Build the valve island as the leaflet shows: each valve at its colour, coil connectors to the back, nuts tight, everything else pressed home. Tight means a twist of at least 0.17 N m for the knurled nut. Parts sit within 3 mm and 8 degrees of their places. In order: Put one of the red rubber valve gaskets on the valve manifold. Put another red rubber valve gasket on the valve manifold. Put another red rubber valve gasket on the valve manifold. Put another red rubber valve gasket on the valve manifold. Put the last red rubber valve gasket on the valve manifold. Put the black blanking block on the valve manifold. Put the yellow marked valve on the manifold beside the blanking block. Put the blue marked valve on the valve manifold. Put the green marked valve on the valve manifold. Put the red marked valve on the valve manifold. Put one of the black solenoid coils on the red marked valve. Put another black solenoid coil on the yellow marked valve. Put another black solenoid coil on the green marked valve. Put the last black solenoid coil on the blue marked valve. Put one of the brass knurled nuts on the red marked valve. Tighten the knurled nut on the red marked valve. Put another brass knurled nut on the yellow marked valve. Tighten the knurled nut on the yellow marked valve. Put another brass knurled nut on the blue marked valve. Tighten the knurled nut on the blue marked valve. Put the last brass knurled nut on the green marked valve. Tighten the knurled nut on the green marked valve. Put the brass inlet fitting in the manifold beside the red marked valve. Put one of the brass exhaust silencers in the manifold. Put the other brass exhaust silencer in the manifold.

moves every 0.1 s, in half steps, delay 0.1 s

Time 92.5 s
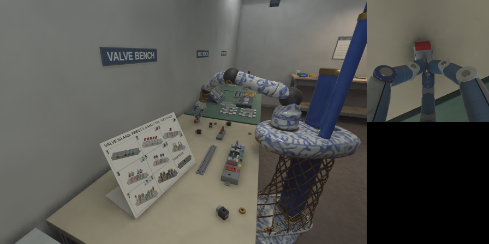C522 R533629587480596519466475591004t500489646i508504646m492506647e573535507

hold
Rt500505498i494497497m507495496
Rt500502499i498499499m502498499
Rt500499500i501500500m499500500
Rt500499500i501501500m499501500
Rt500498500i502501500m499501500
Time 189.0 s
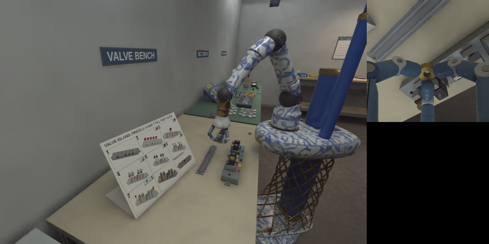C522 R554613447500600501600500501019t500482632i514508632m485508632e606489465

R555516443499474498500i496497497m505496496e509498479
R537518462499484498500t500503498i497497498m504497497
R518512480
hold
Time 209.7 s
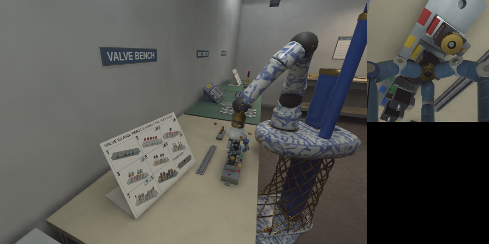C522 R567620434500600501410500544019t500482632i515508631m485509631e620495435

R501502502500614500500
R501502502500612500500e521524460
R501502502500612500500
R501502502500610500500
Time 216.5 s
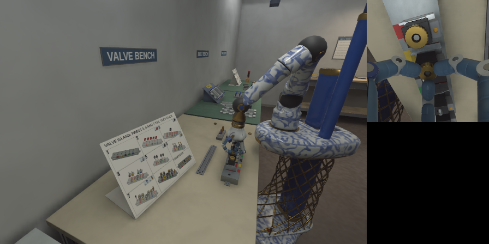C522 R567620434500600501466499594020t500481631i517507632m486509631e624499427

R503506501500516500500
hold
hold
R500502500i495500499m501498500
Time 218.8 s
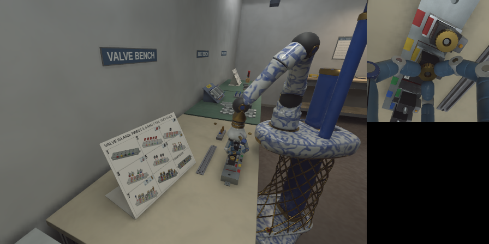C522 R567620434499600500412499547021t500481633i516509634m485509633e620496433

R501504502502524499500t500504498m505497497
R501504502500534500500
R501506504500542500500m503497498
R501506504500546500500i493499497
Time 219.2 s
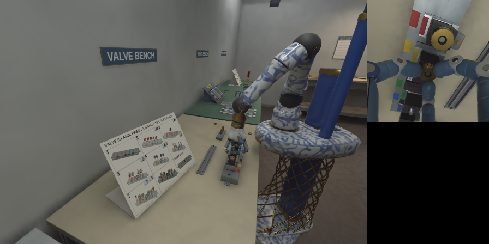C522 R567621434500600501420499560019t500482632i517507632m486510632e621497432

R501506502500546500500t500504498i491500497m502495498
R501506502500540500500t500505498i489500496m503494498e506512483
R501506502500532500500
R501506504500518500500t500503499i491502498m501494499
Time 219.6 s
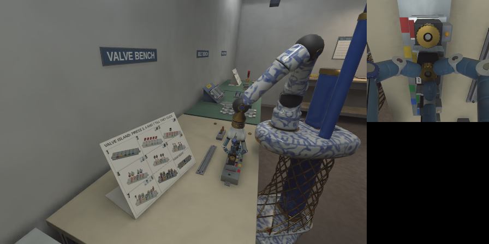C522 R567621434500600501443499582020t500482632i518506632m487511631e623498429

R501506504500508500500
hold
hold
R503508501500530500500
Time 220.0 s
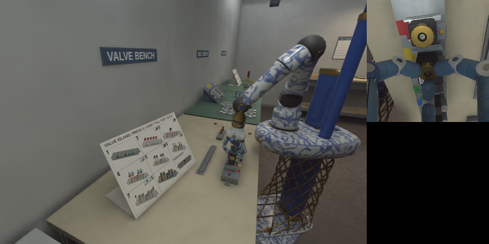C522 R567620434499600501450499586019t500482632i517507632m487509631e623498428

R503508501500554500500
R503506501501542497500
hold
hold
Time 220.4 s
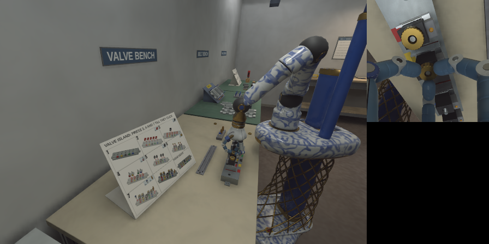C522 R567620434500600501472499596020t500482632i518507632m486509631e624500426

hold
Rt500502500i495501499m500497500
Rt500499500i499500500m501500500
Ri501500500m499500500
Rt500498500i501501500m498501500
Rt500497500i502502500m497502500
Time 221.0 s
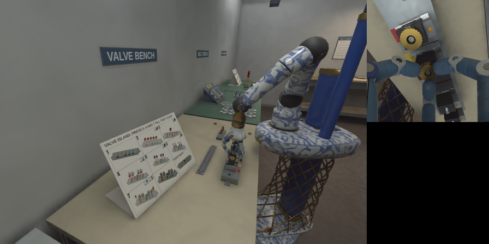C522 R568620434500600501474499596020t500481632i518506632m487509631e624500426

Rt500497500i502503500m497502500
Rt500497500i502502500
Rt500499500i502502500
Ri501501500
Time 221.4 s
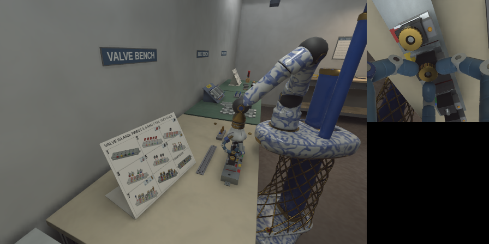C522 R568621434500600501474499597028t500477632i521508632m484511631e624500426

Ri499501501m498500501
R500498500i499502500m497500501
R500492500t500500501i498502500
hold
R497500499
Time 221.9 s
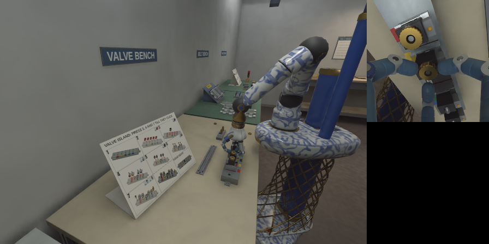C522 R568620434500600501474499597029t500477632i520511633m481511632e624500426

R497504497
hold
hold
hold
Rt500505500i496498500m504498501
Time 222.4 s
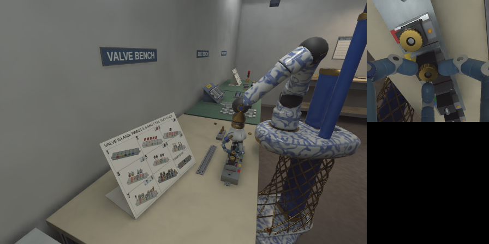C522 R567621434500600501474499597029t500477633i520511632m481511632e624500426

hold
Rt500505500i496498500m504497500
Rt500499500i496497500m504497500
Rt500503497i494496496m506496496
Rt500513491i483490486m517490486
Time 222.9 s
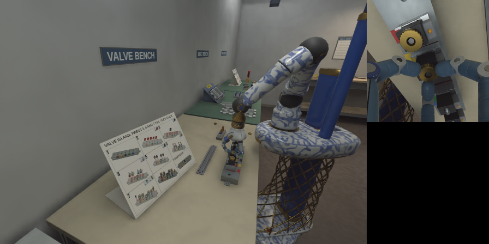C522 R567621434500600501474499597022t500481633i516509633m484509633e624500426

Rt500521485i475486476m525486475
Ri475486476
Rt500519486i476486477m524486477
Rt500518487i477486478m523486478
Rt500517488i478486480m522487480
Rt500516489m521487481
R498498501i479487481
R498494501t500515489i479487482m520488482
Ri480487482
R500494500t500515490m520488483
Rt500514490i481488483m519489483
Rm519489484
Ri482488484m518489484
R500496500t500513491m518490485
R500500500i483489485
hold
Rm517490485
hold
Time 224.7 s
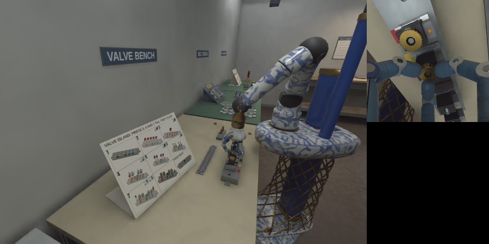C522 R567620434500600501474499597020t500482633i515509633m485509633e624500426

hold
Rt500507496i490494493m509494493
Rt500500501i499500500m501500500
Rt500499500i501500500m499500500
R500502500t500498500i502501500m498501500
Rt500497500i502501500m498501500
Rt500497500i503501500m498502500
Rt500496500i504502500m496502500
Rm497502500
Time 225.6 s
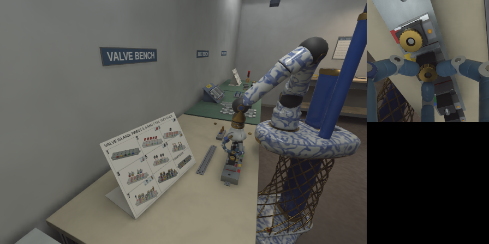C522 R567621434500600501474499597026t500479632i518511633m483510633e624500426

Ri502501500
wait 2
R500498500
R500496500
R500492500
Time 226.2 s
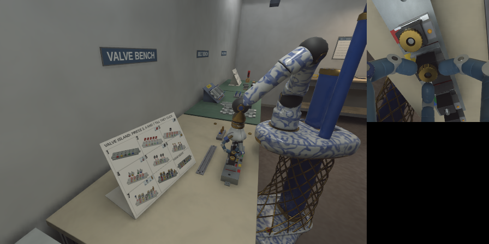C522 R567621434500600501474499597031t500476632i521512633m480512633e624500426

R500486500
R501478502e516492503
R501470502e519490504
R500464500
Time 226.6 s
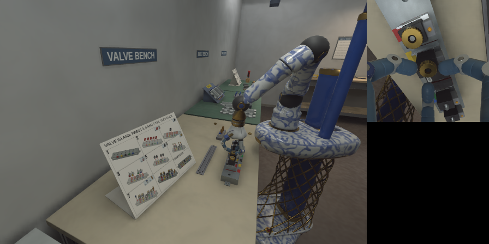C522 R567618434500600501474499597031t500476632i521512633m480512633e626499426

R498470501
R500484500
hold
hold
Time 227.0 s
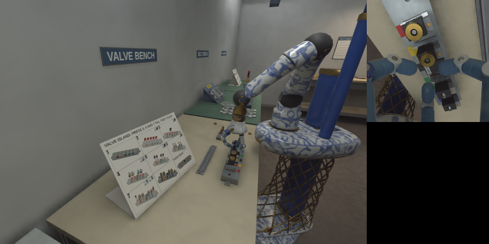C522 R567612434500600501474499597031t500476632i521512633m480512633e629496428

hold
B497501500
B490505501
B480510501
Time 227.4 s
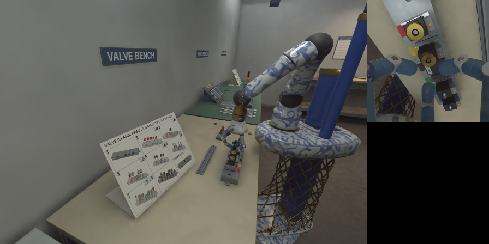C522 R568612434500600501474499597031t500476632i521512633m480512633e629497428

B472514501
B468516501
B470516501
R498500501 B476512501
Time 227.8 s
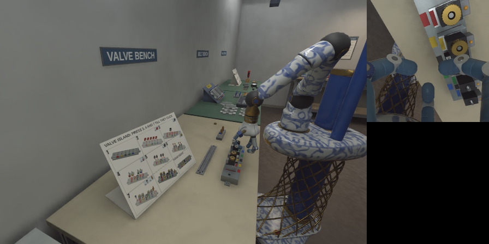C522 R581612429500600501474499596031t500476632i521512633m480512633e641497424

B486507501
hold
hold
hold
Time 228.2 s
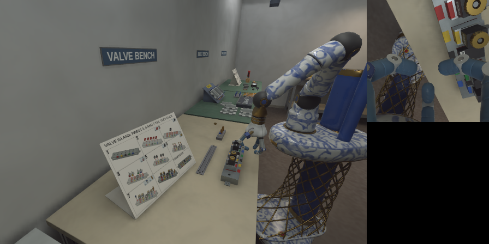C522 R586612427500600501473499596031t500476632i521512633m480512633e648497421

hold
hold
hold
R502500527500494500500t500498500i502501500m498501500
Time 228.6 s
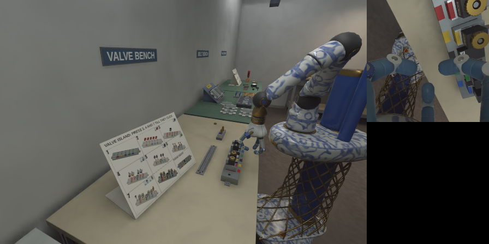C522 R586612427500600501473499596031t500476632i521512633m480512633e648497421

R505500558500484500500
R506502590500470500500m498501500
R509504610500458500500
R516508624500446500500
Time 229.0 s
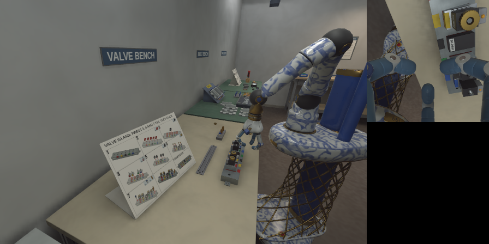C522 R587612441500600501458499591035t500474632i522513633m478513633e645493427

R522510628500436500500
R526512627502428499500
R532516625502420499500e465486579
R535520623502416499500
